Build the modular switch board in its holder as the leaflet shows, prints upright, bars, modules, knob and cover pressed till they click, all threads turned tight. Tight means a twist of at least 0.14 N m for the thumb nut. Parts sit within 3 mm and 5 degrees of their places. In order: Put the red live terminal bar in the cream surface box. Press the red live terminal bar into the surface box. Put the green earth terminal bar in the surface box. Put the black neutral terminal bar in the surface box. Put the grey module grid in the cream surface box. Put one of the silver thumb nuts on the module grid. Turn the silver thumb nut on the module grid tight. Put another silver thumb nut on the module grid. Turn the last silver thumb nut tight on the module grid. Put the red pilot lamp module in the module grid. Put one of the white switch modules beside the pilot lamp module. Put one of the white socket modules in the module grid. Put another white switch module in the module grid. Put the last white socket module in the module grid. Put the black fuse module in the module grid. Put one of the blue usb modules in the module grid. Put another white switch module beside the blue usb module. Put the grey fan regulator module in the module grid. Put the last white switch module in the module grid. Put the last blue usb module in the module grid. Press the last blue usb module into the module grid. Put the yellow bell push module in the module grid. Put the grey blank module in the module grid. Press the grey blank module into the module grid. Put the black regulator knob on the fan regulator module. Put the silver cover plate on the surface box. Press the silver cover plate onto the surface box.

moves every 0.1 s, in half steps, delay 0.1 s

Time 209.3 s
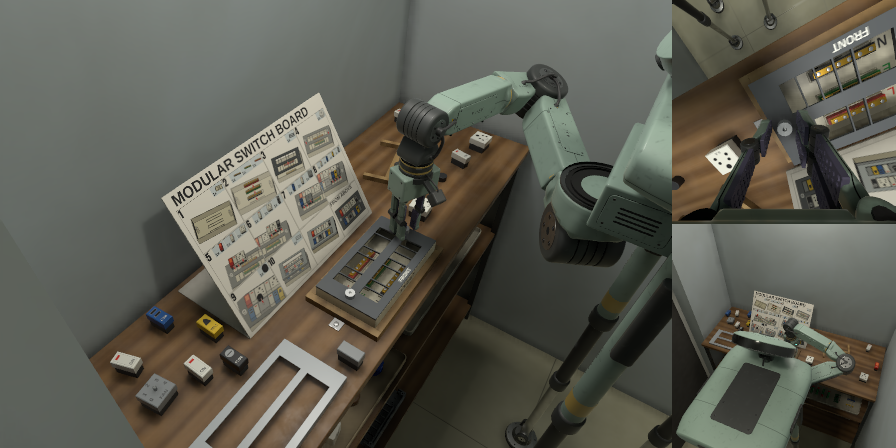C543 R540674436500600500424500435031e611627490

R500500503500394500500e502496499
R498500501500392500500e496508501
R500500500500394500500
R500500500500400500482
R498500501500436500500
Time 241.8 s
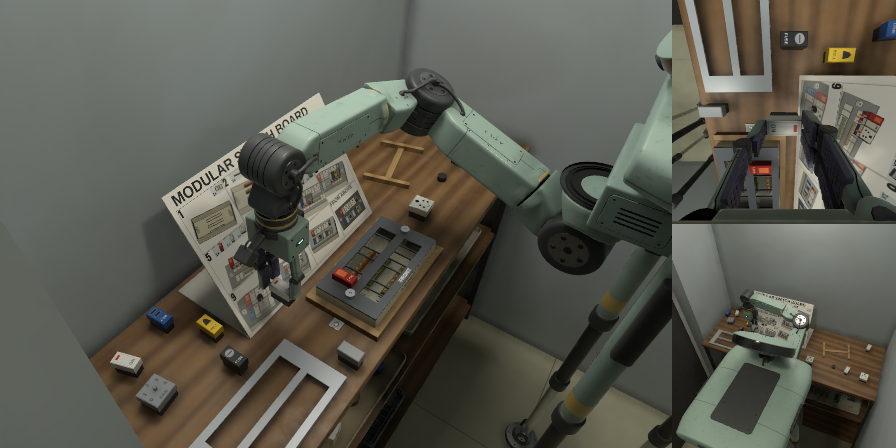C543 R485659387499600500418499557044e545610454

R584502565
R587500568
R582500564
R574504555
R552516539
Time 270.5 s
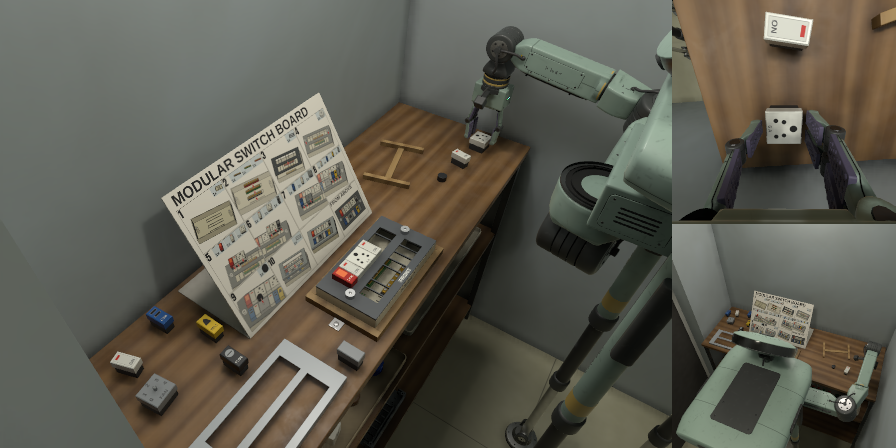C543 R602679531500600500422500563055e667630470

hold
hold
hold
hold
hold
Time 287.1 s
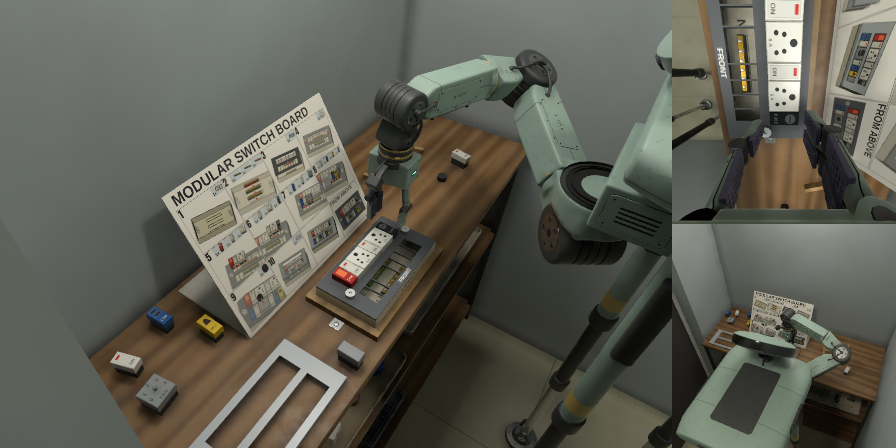C543 R530664435500600500418500557051e601618487

hold
hold
hold
B500501500
B500505500
B500512500
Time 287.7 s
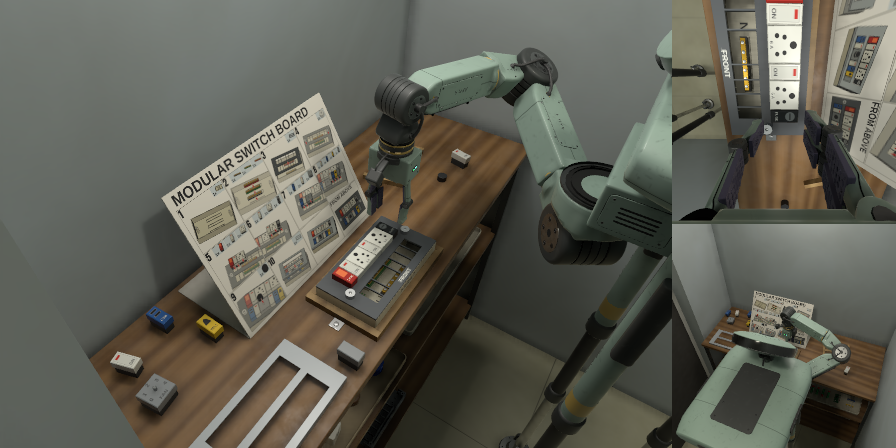C543 R530662434500600500418500557051e601617487

B500518500
B500523500
B500528500
B500532500
B500536500
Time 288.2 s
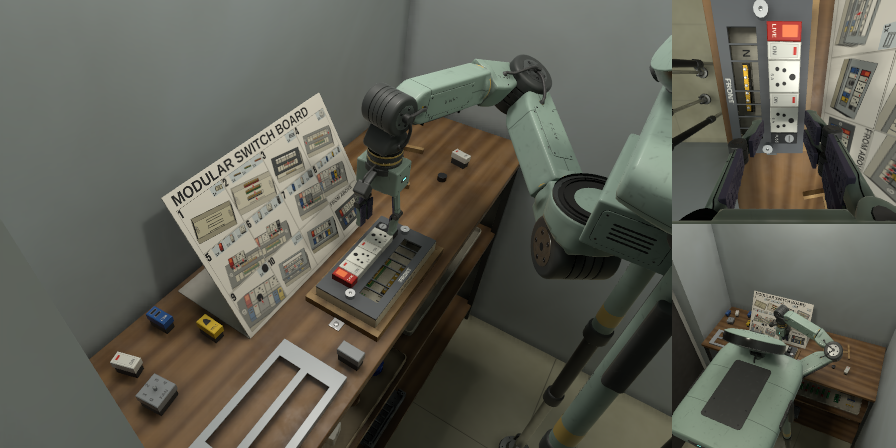C543 R522662423500600500418500557051e593617476

B500539500
B500540500
B500541500
B500542500
B500541500
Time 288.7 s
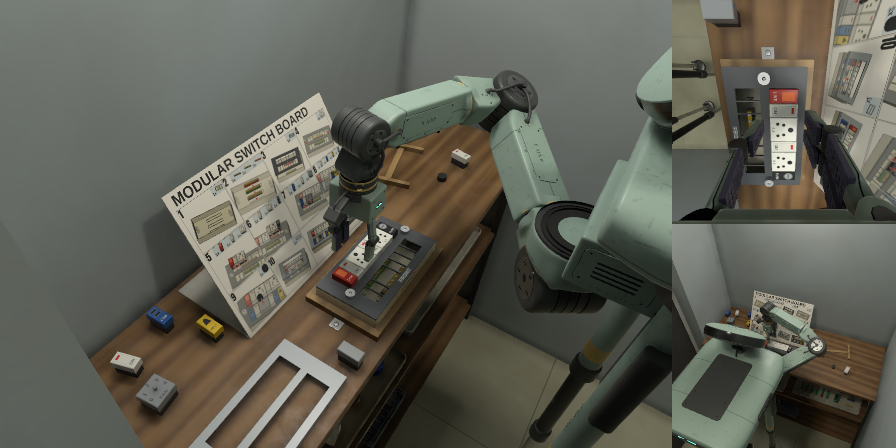C543 R509662405500600500418500557051e581617458

B500539500
B500537500
B500532500
B500529500
B500524500
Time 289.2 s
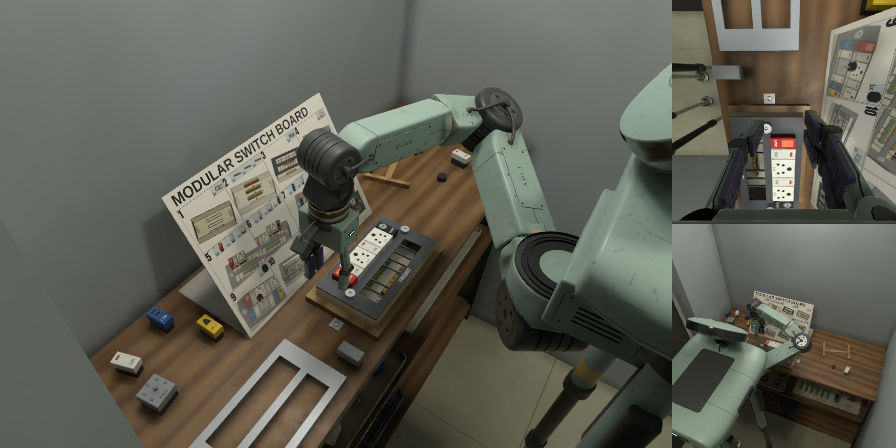C543 R498662389500600500418500557051e570617442

B500519500
B500513500
B500507500
hold
hold
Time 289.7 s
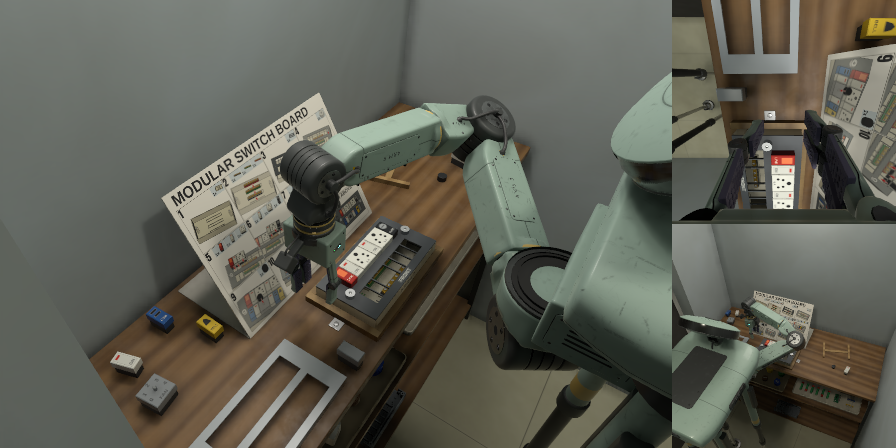C543 R494662384500600500418500557051e566617437

R491502492500512500504
R479504484499526498500
R462506472497544500500
R449508462496558501500e450476482
R441510456496568501500e432496485
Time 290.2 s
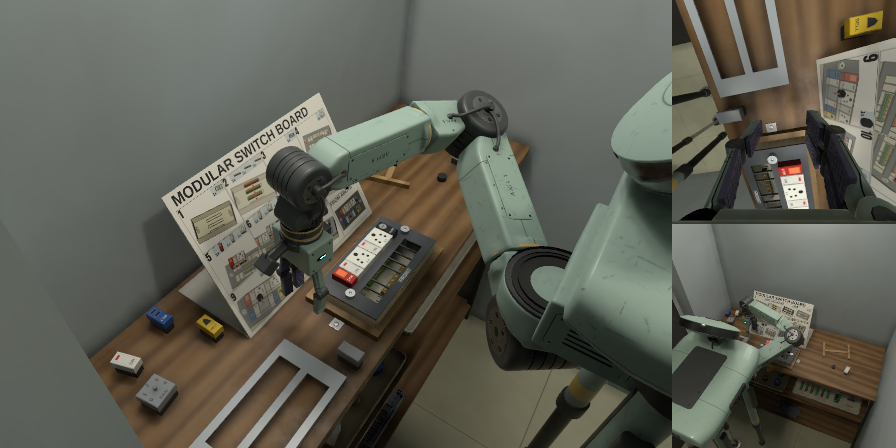C543 R487663379501600498438502579055e559612434

R437510454496572501500e428502483
R437510454496574501500e426512482
R436510453494576500500e431506478
R435512455494574500500e431516478
R435510455496574501500e435512474
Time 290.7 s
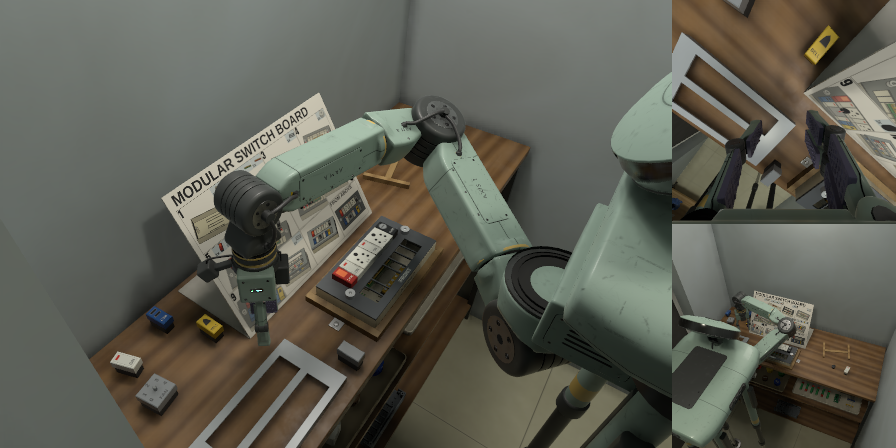C543 R472666368500600495496505600055e542613430

R437510457496574501500e443502470
R435506461496574501500e443508470
R433506465496576501500e443514470
R430508468496576498500
R428504472493574495500
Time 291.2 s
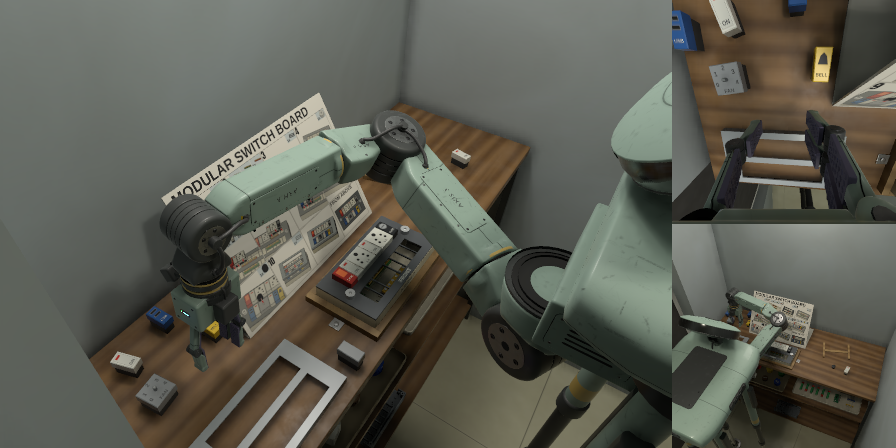C543 R454668357496600493561508579055e525616422

R427502476492572497500
R425502480492574497500
R423502481492574497500
R423500484492574497500
R422498486492574497500
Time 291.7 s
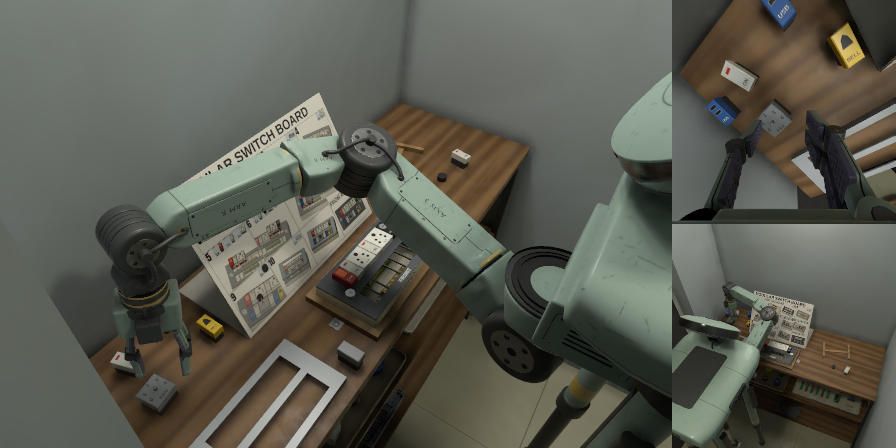C543 R433669351495599488598507521055e512614410

R424498486493572495500
R424500486493574495500
R429500488492572497500
R440502488493562498500
R459508493496540498500
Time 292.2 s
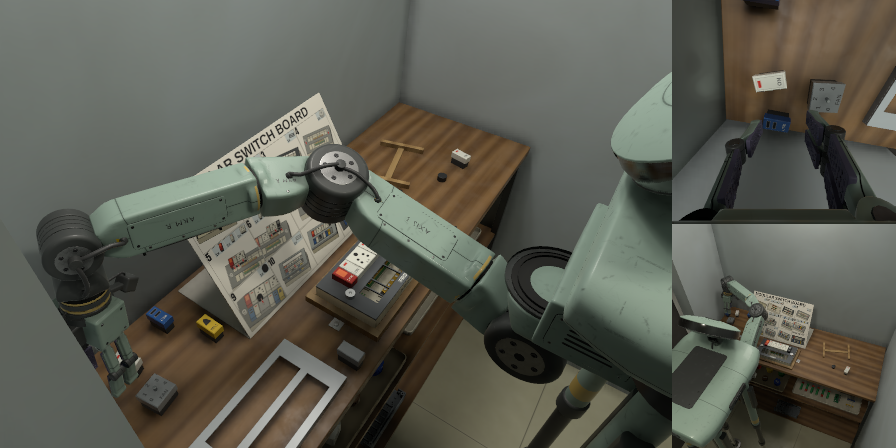C543 R412669347491599486587500450055e499616393

R476516497500518500500
R490514501
hold
R500500500498500501500
hold
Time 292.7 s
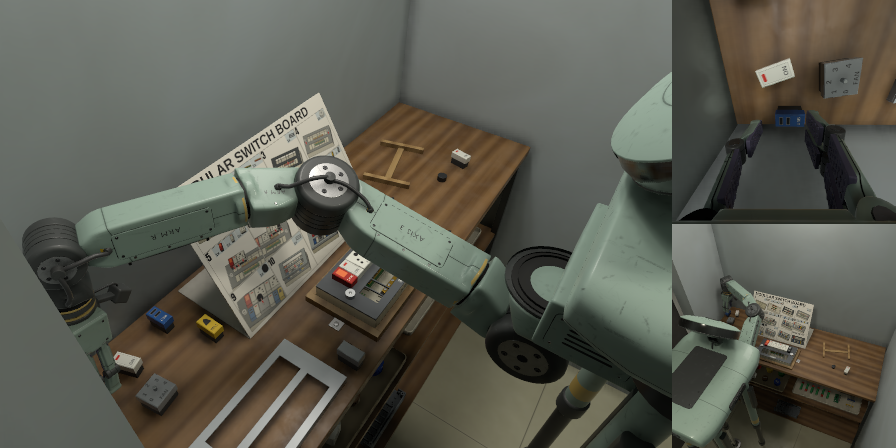C543 R409671346490599486582500443055e498617391

R500500500
hold
R500498500
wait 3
R506504495
R511512488
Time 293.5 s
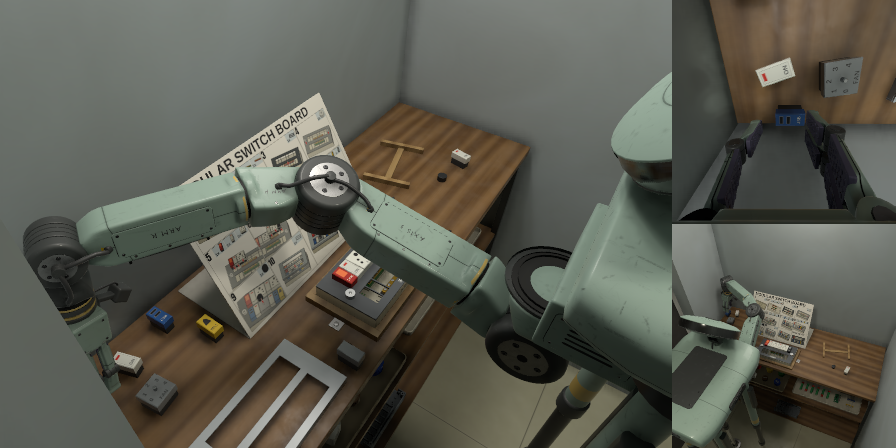C543 R409671346490598486582500443055e498617391

R508522488
R502530490
R498530494
R497522497
R499512498
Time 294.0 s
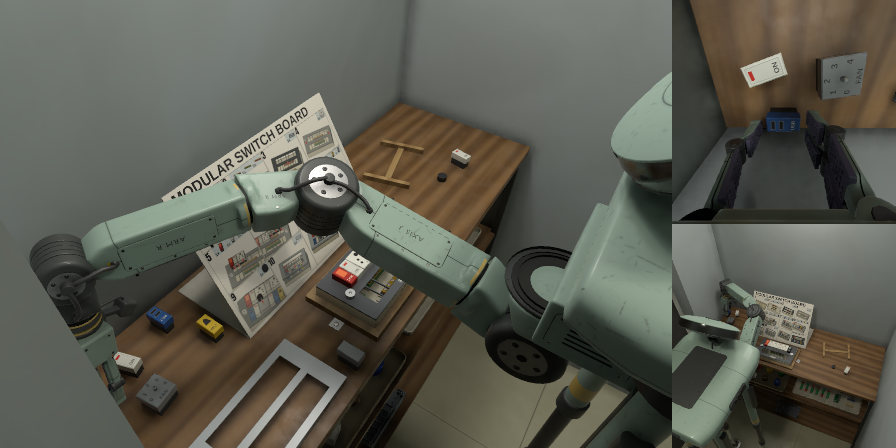C543 R410677344490598486582500443055e498619392

hold
hold
R500500500500500500478
hold
hold
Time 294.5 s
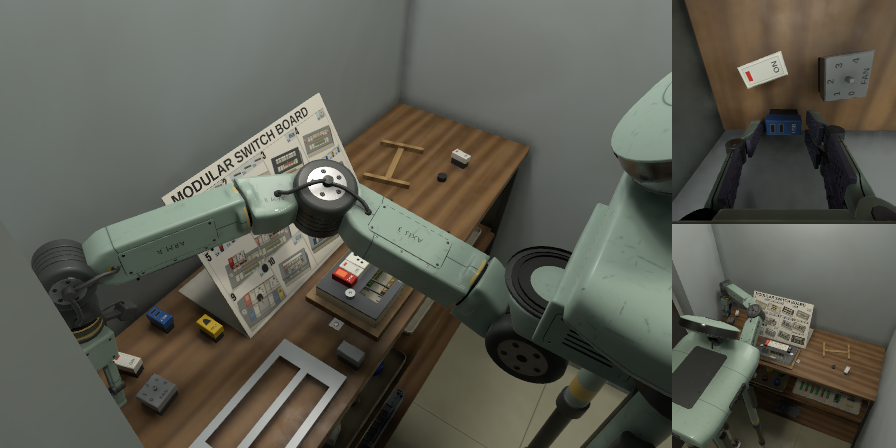C543 R410679343490598486582500443050e497620392

hold
hold
hold
hold
hold
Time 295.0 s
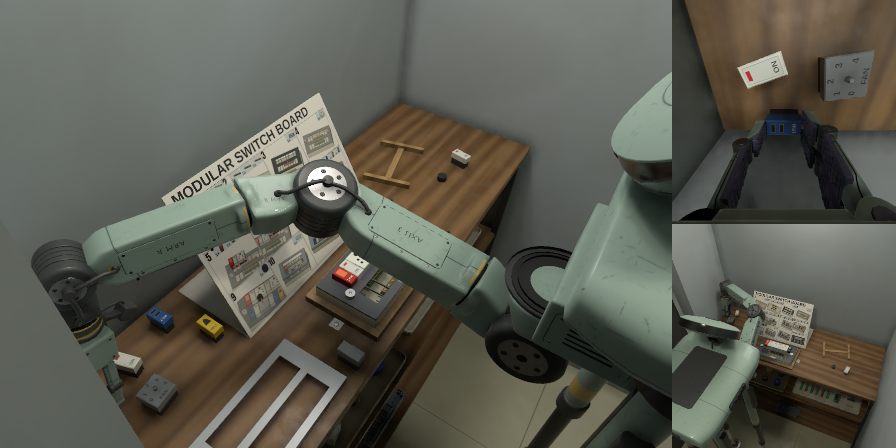C543 R410678343490598486582500443044e497620392

R500484500
R501462502
R504432502
R515416505
R543426519
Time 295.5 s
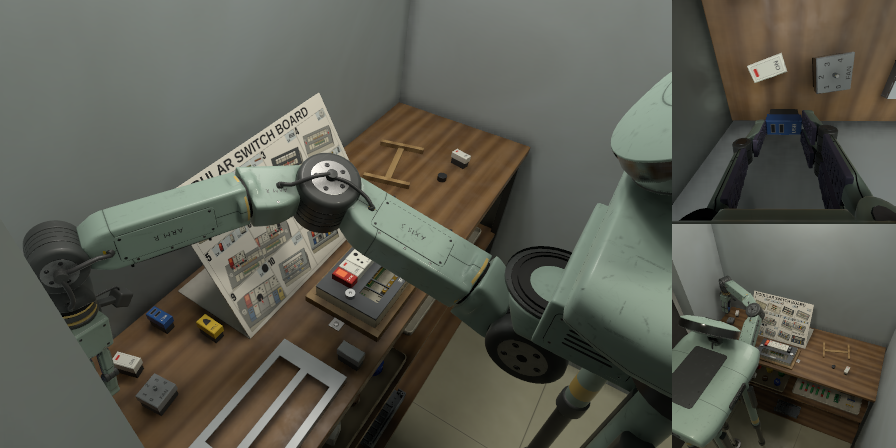C543 R411668344490598485582500443044e498616391

R571448534e553466562
R590474544e563490586
R597492546e570500588
R601500547e578496581
R601500547
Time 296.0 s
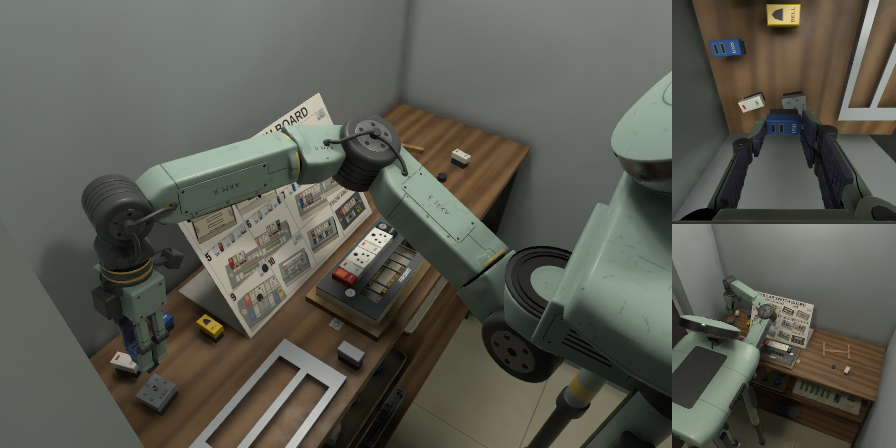C543 R432659353489598486582501443044e513609408

R601500547
R601502547
R600502546
R601502547e594504548
R601500547e596510544
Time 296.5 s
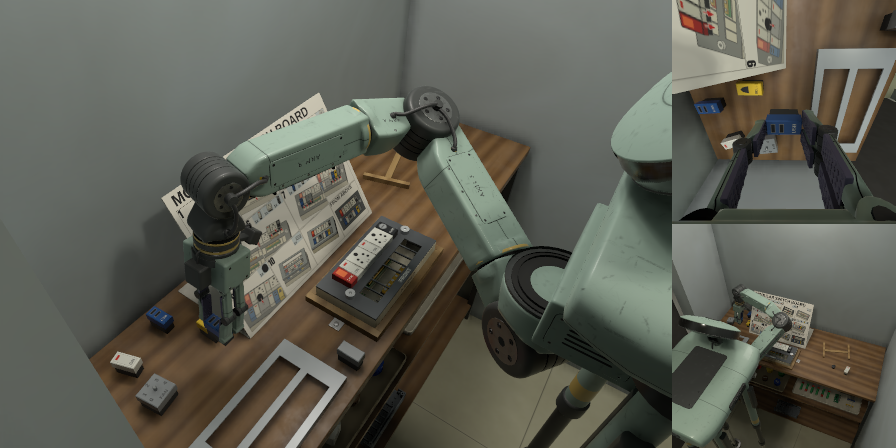C543 R459659366489598486582501443044e538606424

R601500547e601512537
R600500546e603512530
R600502546e606518525
R599502547e609524520
R601502547e612530514
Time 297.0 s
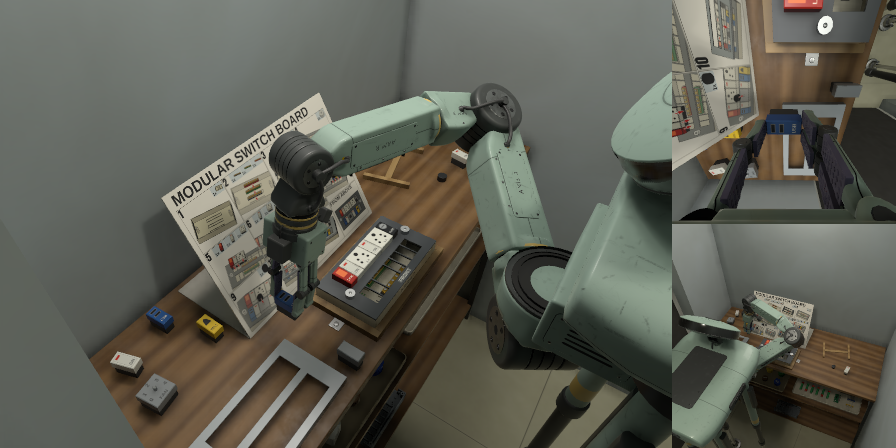C543 R489659380489598486582501443044e572611435

R601500547e616526503
R599500547e620518489
R596500544e615526483
R588504541e603536482
R560514527e566534488
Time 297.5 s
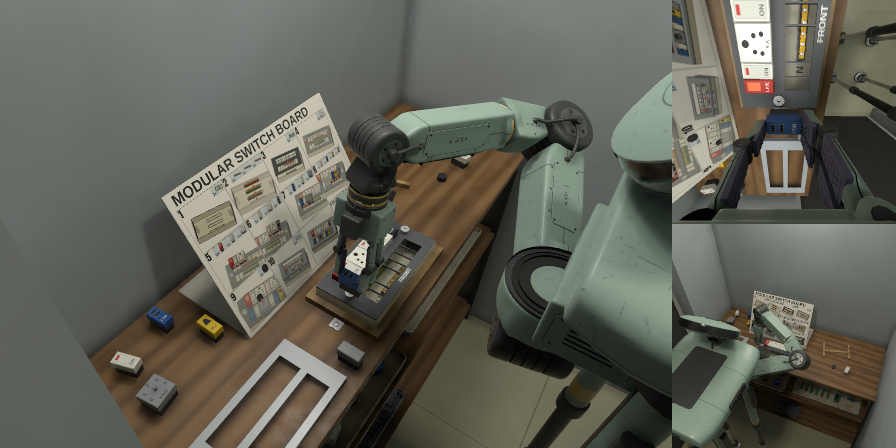C543 R515659392489598486582501443044e604619433

R531524515
R512518505
R504508502
hold
R500500500
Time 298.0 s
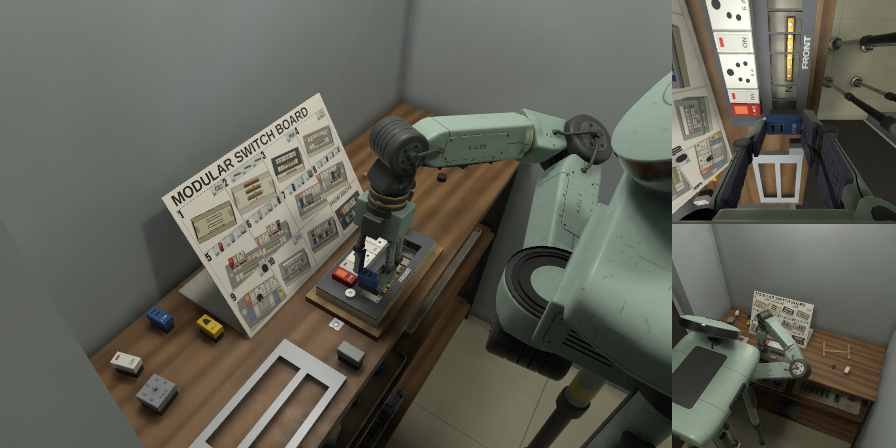C543 R519662394490598486582500443044e609622432

hold
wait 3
R503508503
R505516506
R504522505
R501526502
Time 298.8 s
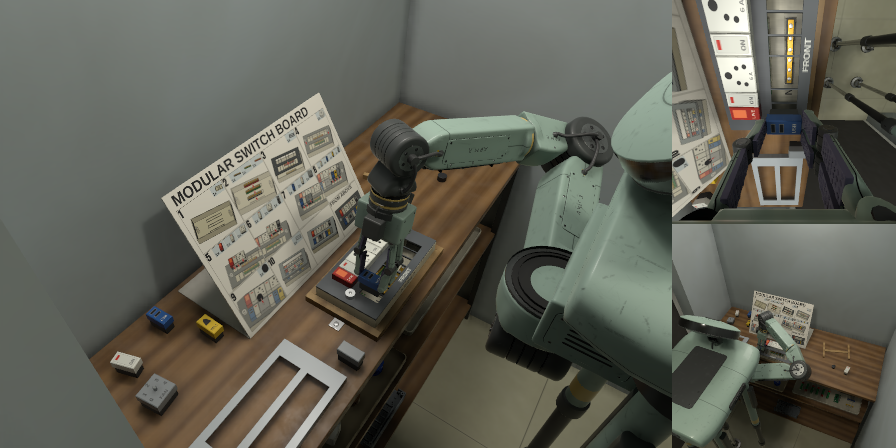C543 R520664395490598486582500443044e609624432

R500524500
R500518500
R500516500
R500514500
R500512500
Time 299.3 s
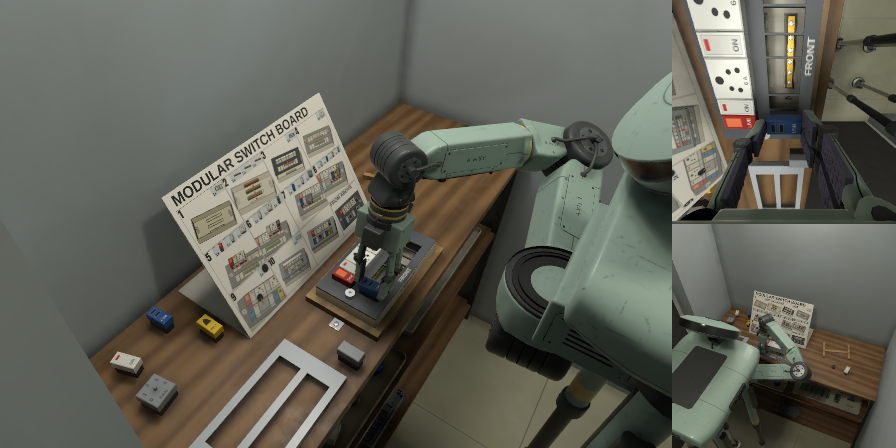C543 R520670395490598486582500443044e610626432

hold
hold
hold
R500508500
R500514500
R500520500
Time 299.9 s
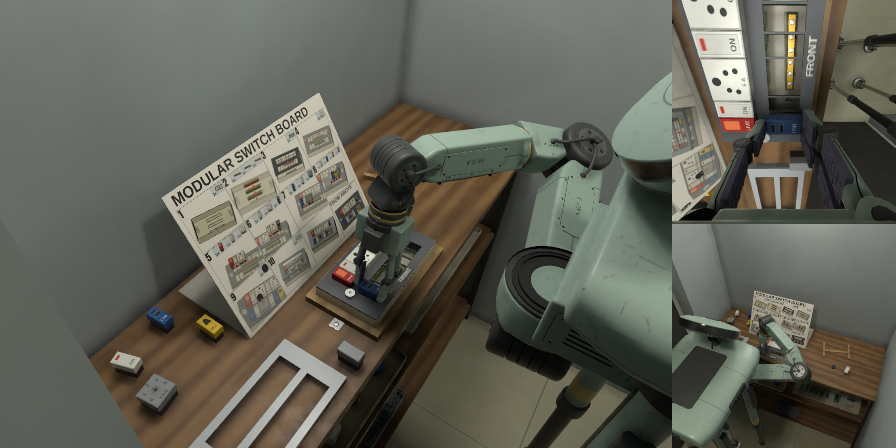C543 R520671395490598486582500443044e611627432

R500524500
hold
R500516500
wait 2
R500508500502500499510
R500502500502500499504
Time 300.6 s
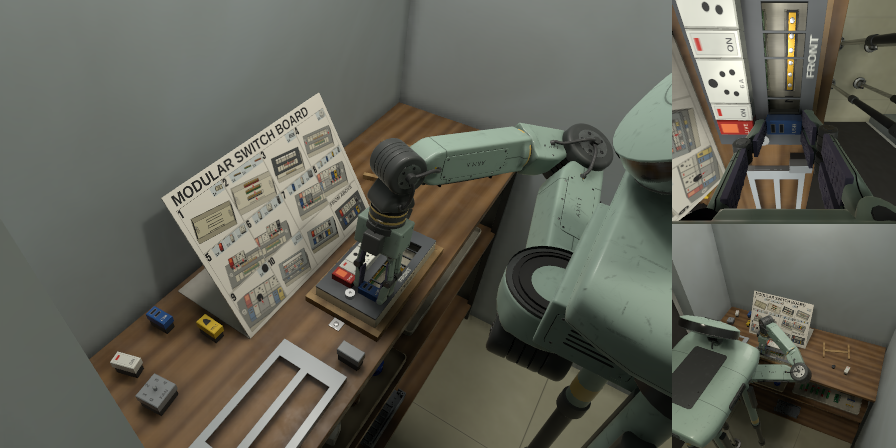C543 R520673395490598485582500443044e611627432

R500494500500500500500e498504501
R502488499
R499480498
R492470497
R464470483502498499500
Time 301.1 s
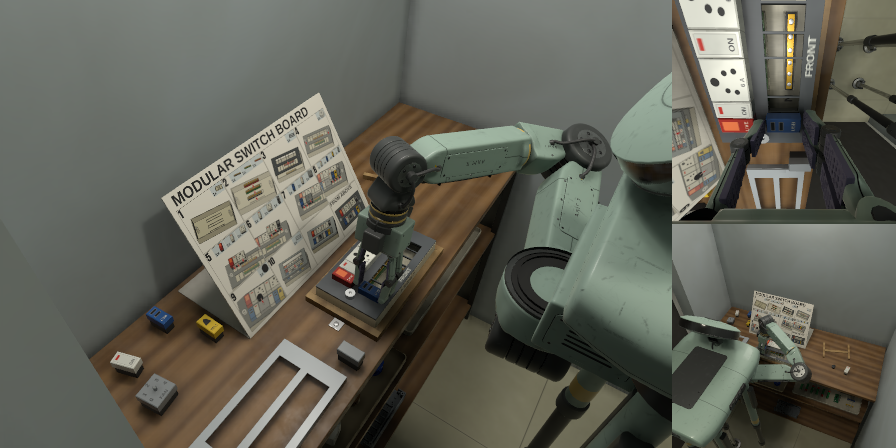C543 R520670394490598486582500443048e609626432

R436478471504494499507
R415488462504492499500
R405496457504492499500e376460515
R403500454504492499500e372468507
R403500454503492500500e375472496
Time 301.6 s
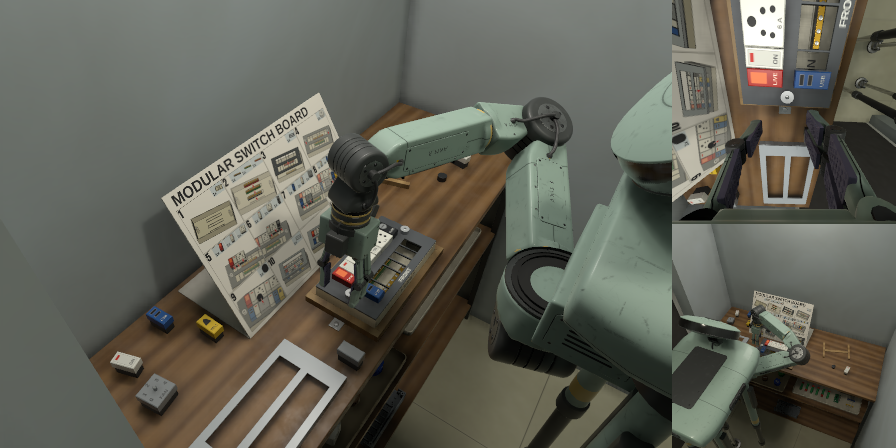C543 R503666387493599488585500447055e587616436

R404500456503492500500e380476487
R403500457504490499500e381478478
R401502458506490500500e386484472
R400500460504492502500e387508473
R398500464504492502500e385526470
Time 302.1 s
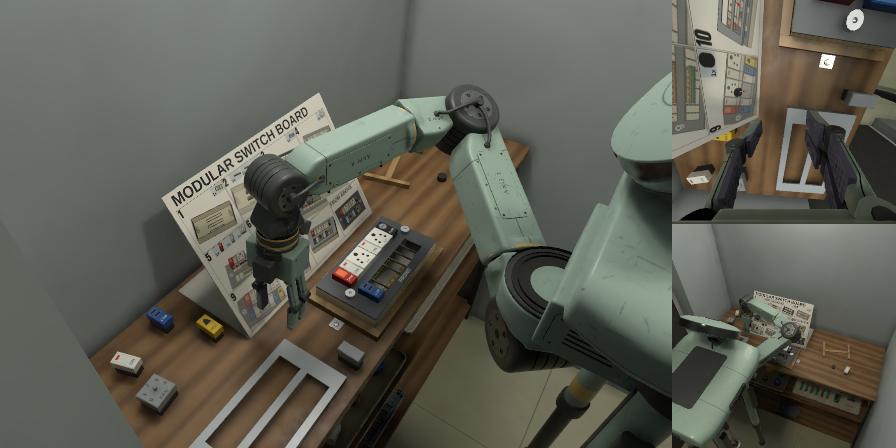C543 R474666374496600492590500456055e547610430

R396502468504492499500e391524462
R396502474504492499500e401512453
R395500479506492500500e409508446
R396502484506492500500
R395502485504490499500
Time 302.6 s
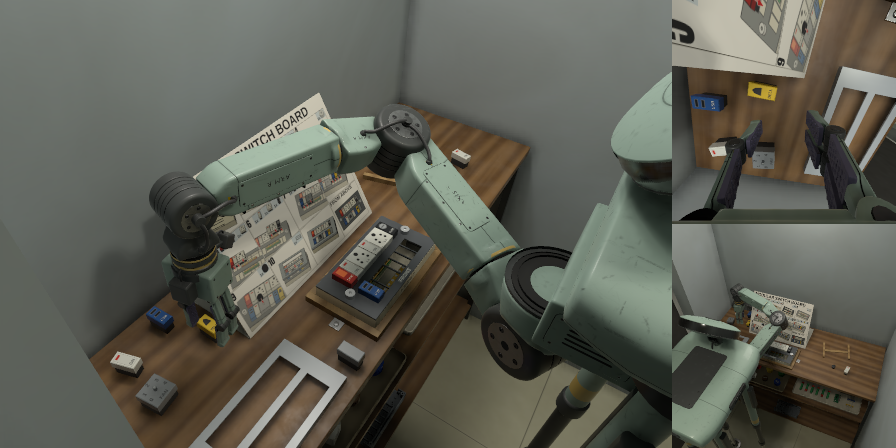C543 R446665366498600496593500463055e520614417

R395502485504490499500
R395502485506492500500
R402508487504492502500
R416514488504492502500
R445526494
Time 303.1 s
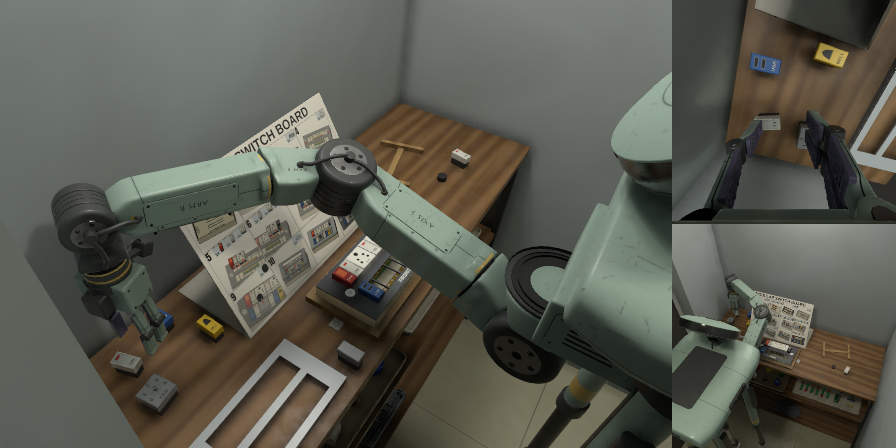C543 R421666362500600499595499470055e503617399

R475532498
R490524503501500502500
hold
R501502502
hold
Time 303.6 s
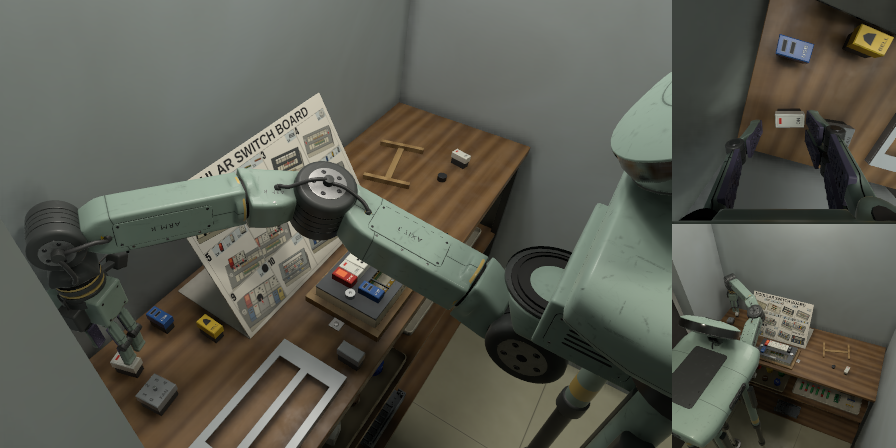C543 R413671361500600500596500472055e497621393

hold
R506504495
R512512492500498500500
R510522494
R506530498
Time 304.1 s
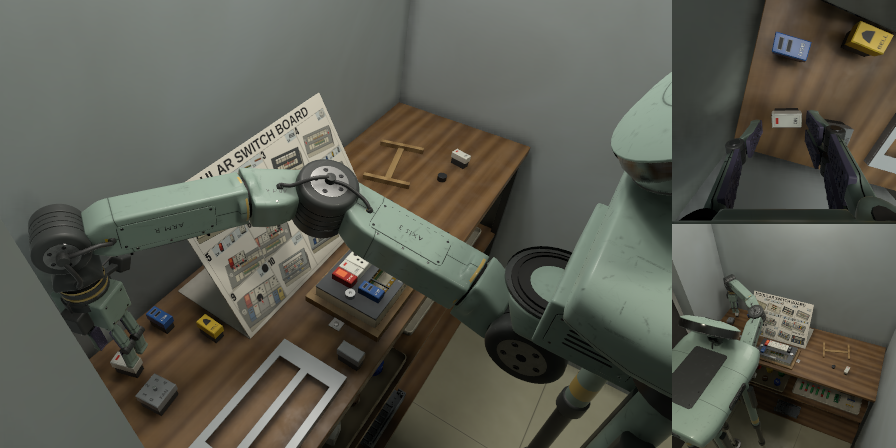C543 R415673360500600500596500473055e498621395

R502530499
R500524500
hold
R500504500
R500500500500500500478
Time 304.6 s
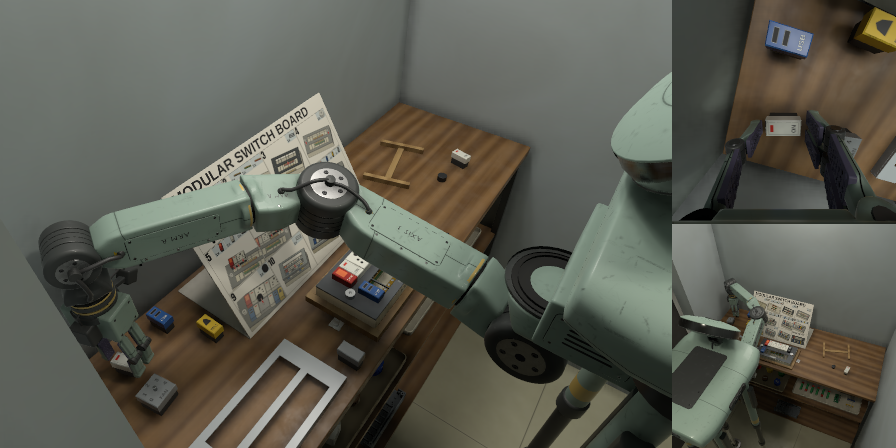C543 R415679360500600500596500473055e498624396

hold
hold
hold
hold
hold
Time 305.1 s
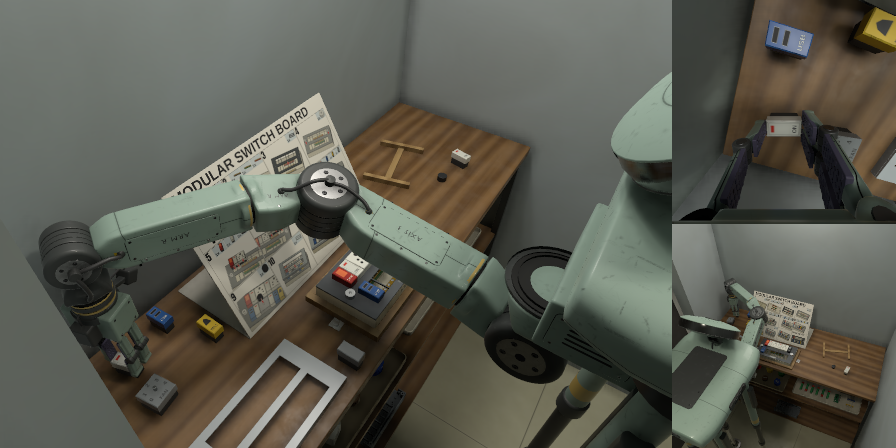C543 R415679360500600500596500473044e498624396

hold
hold
R500484500
R500464500
R504436502
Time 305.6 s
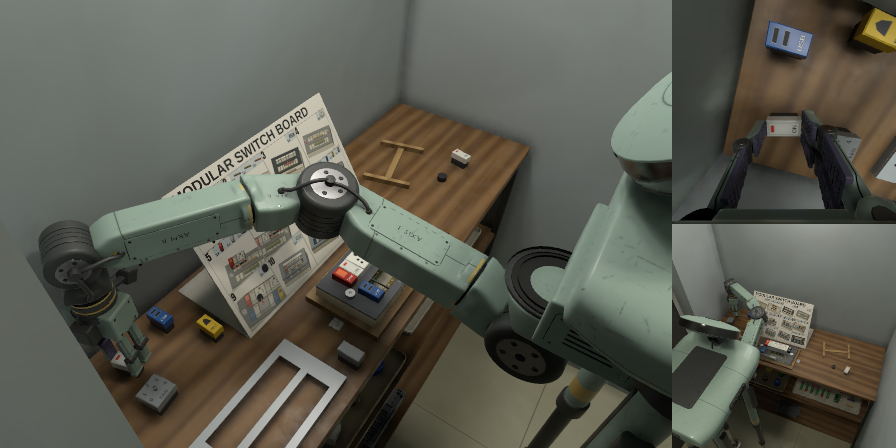C543 R415676360500600500596500473044e498622395

R514418504
R542424509500502500500
R570446517500506500500
R590470522499508498500
R602490526500510497500
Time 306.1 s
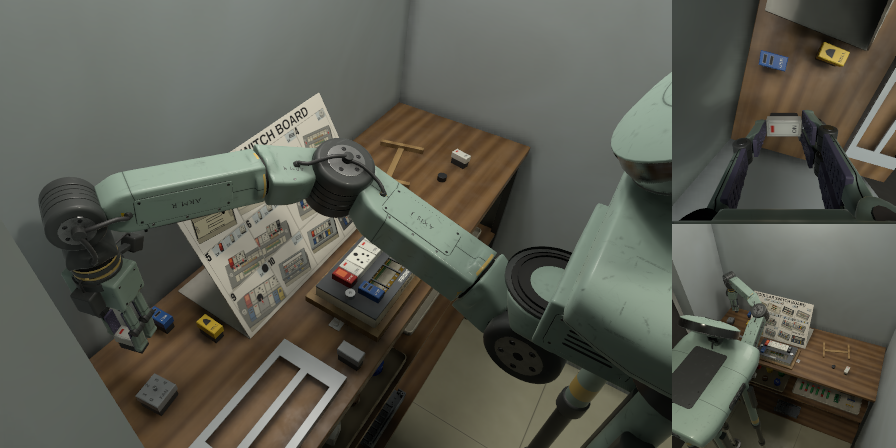C543 R424660362499600500596501471044e505613400

R607500527500510497500
R606500525497508497500e579490567
R605500523497508497500e578494560
R605502523499510496500e581492552
R606502525500510497500e586492548
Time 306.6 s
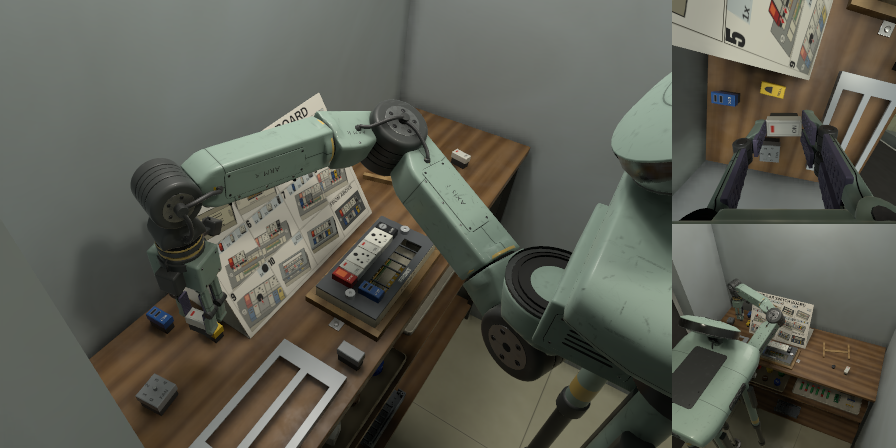C543 R454659369499600500593501462044e531608422

R603500525500508497500
R606500528499510498500
R604500529499510498500
R602502533500510497500
R599502539499508496500e600516527
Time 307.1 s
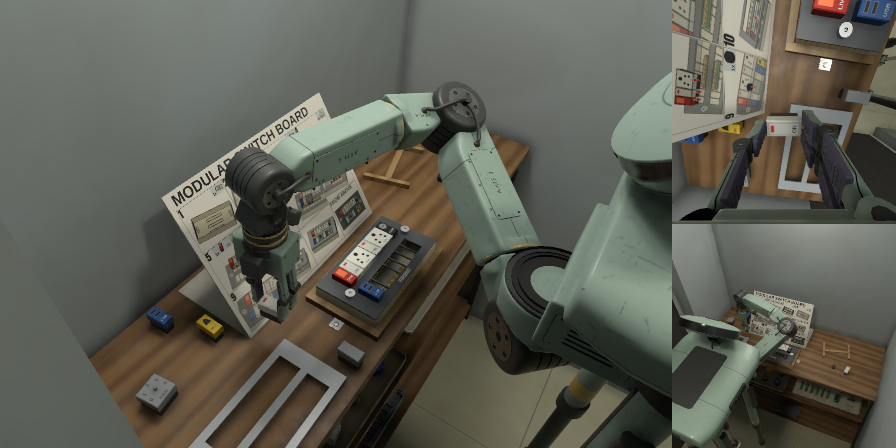C543 R482659377498600501589502454044e558606431

R596500544497508497500e605524523
R596500550499508498500e608526515
R594500554500508497500e614528510
R592502555500508497500e613534503
R588502553500510497500e617518486
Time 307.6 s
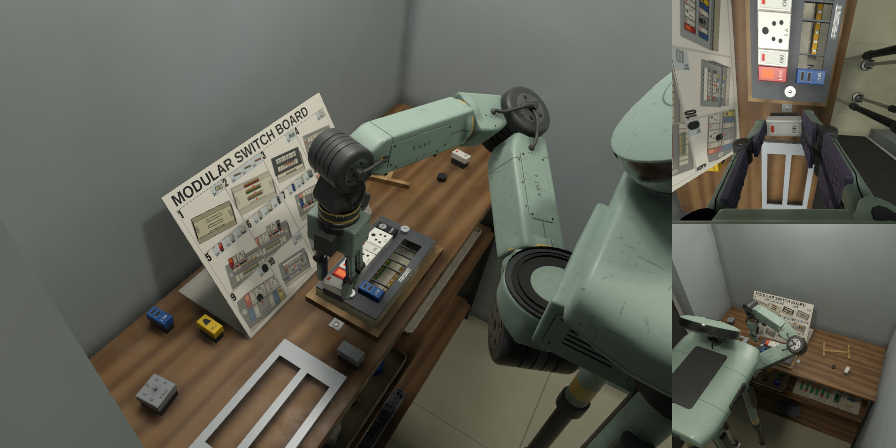C543 R508659390499600500585501447044e588614435

R579504548500510497500e613502472
R551514532e578506480
R527524516e539514493
R511518506
R503506503500500500500
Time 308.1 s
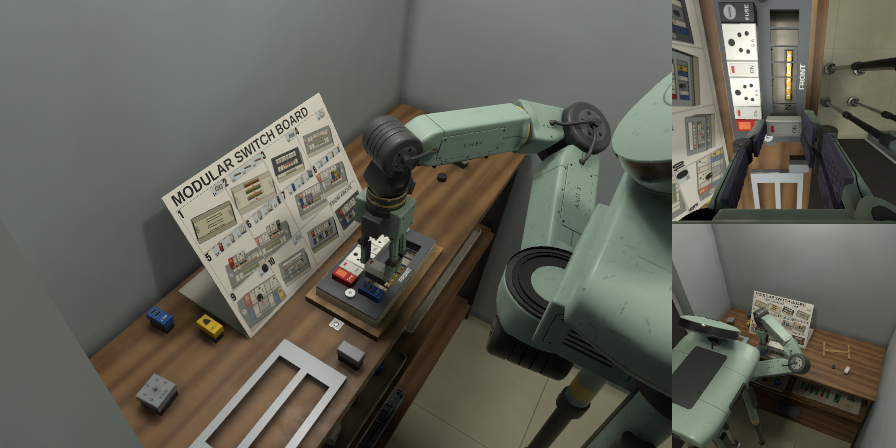C543 R523662398500600500582500443044e606617431

R500500500
hold
hold
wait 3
R501510502
R500520503
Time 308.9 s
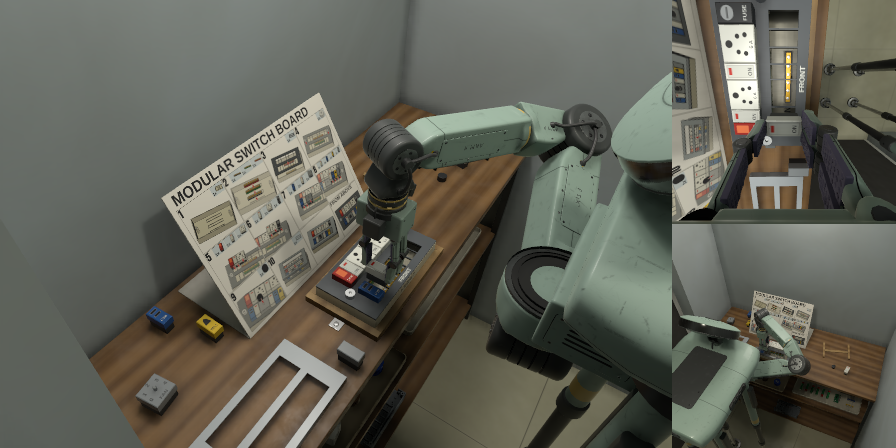C543 R523662399500600500582500443044e606617431

R500524503
R500524500
R500520500
R500516500
R502516499
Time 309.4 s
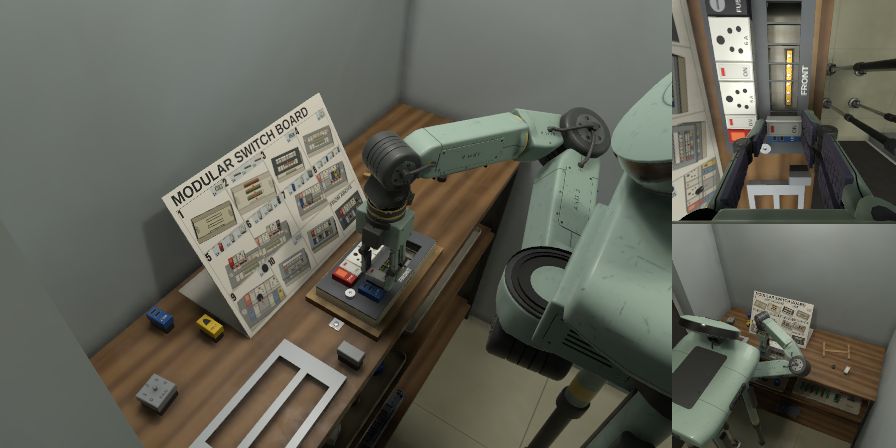C543 R523668399500600500582500443044e606619432

R502514499
R502512499
hold
hold
hold
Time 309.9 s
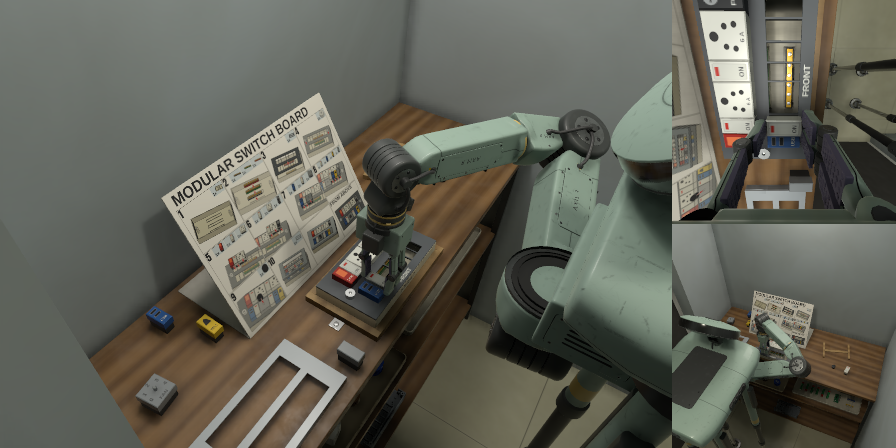C543 R523671399500600500582500443044e607620432

R500508500
R500516500
R500520500
R500522500500498500500
R500516500
hold
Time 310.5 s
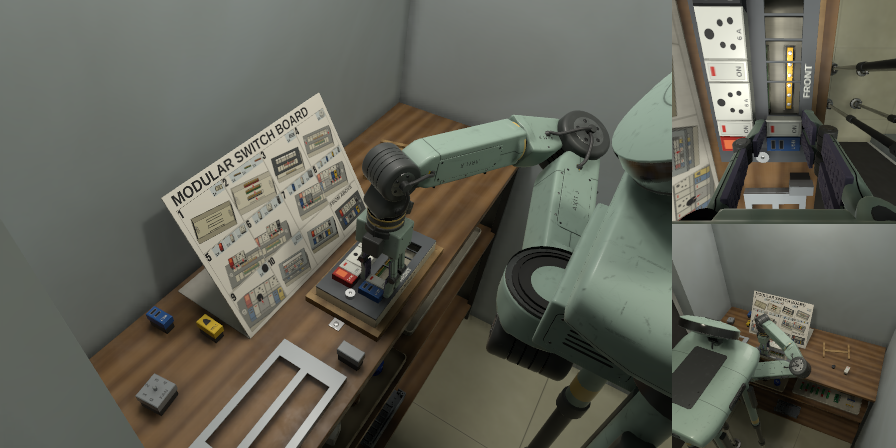C543 R523673399500600500582500443044e607621432

hold
R500508500500500500510
R500502500500500500504
R500498500
R500492500
R499480498
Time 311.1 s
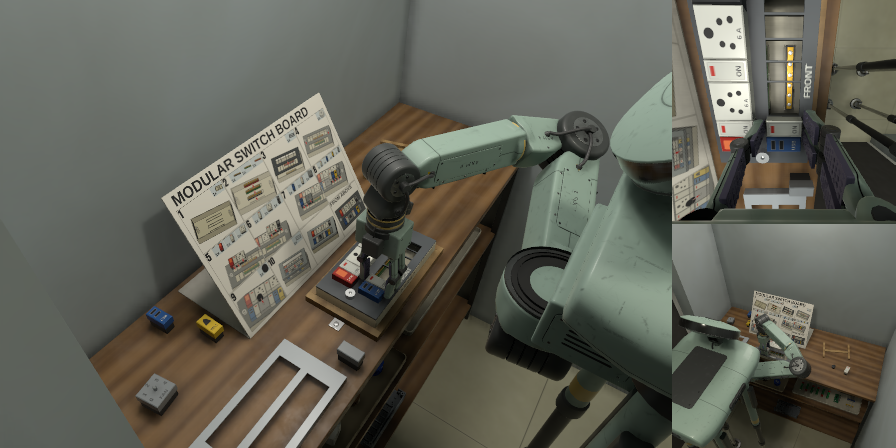C543 R523672399500600500582500443048e607621432

R489470494
R460472479500498500500e447476512
R432482464498496501507
R414494452498496501500
R408498448498496501500
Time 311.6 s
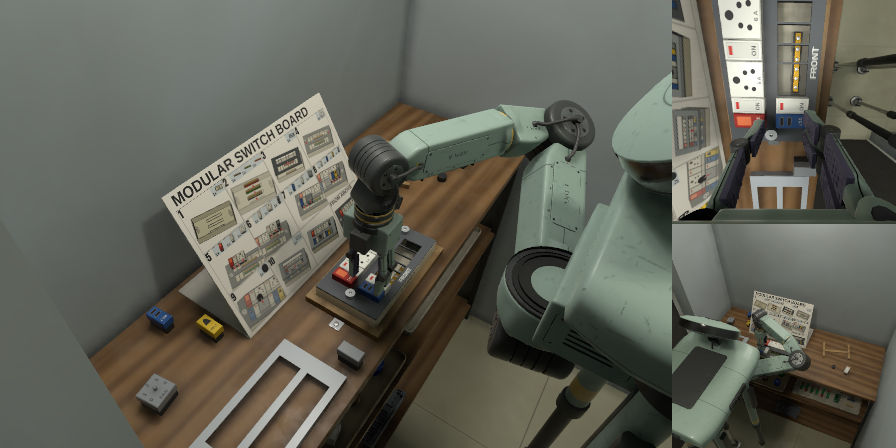C543 R513667393500600500583500445051e590613434

R406500446497496503500e384478503
R406500446497496503500e387486497
R405500447497496503500e390486489
R405500447497496503500e392488482
R405500447497496503500e395492477
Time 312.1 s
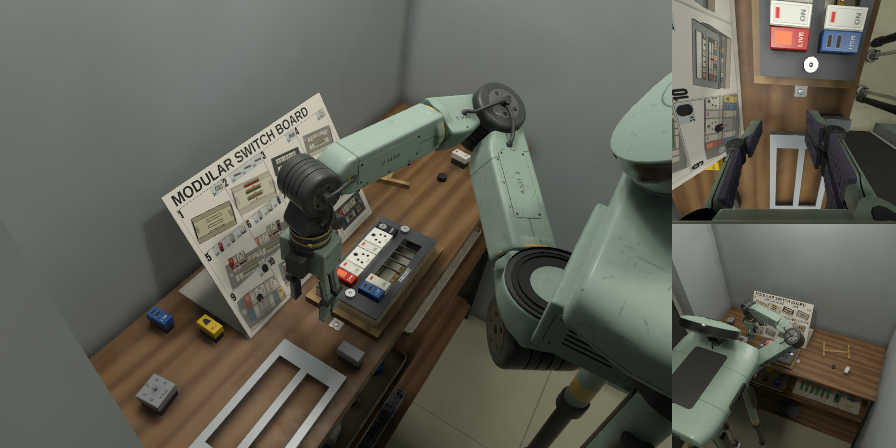C543 R490667380499600498585499448055e565609433

R408500448498496504500e401498471
R403500446498496504500e397518472
R403502446498496504500e393536471
R405502447497496503500e402530463
R403502446497496503500
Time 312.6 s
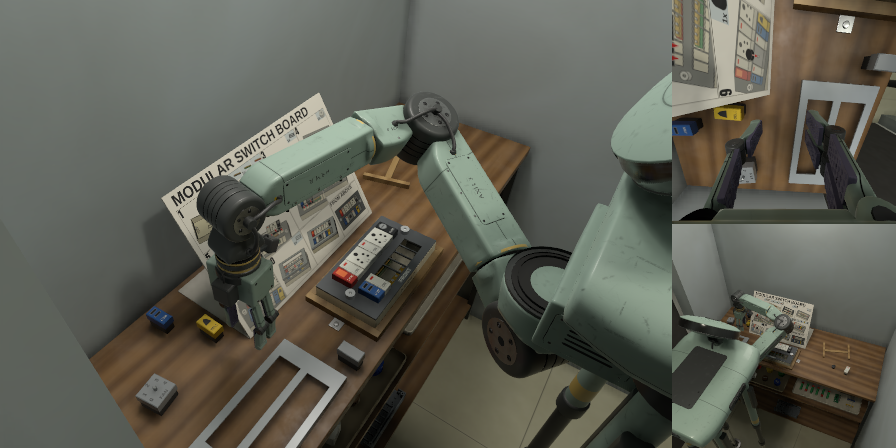C543 R462667364498600495587499452055e530612423

R405500447498496504500
R408500448498496504500
R411504452497496503500
R420508456497496503500
R447520472
